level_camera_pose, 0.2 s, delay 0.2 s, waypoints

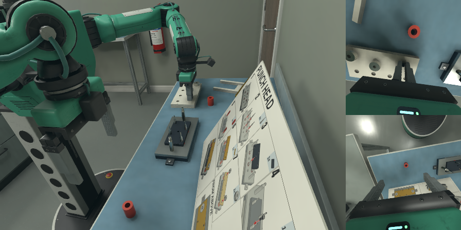R -172 241 286, 0 100 0, 26 0 97, 110. L 18 423 787, -1 100 1, -26 1 -96, 9. Base. Camera 454, -7 54 84, 99 13 0
R457560322500600500526500597110 L504606447499600501474501404009 B500500500

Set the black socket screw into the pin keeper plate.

R457560321 L504599446499600501473500404000
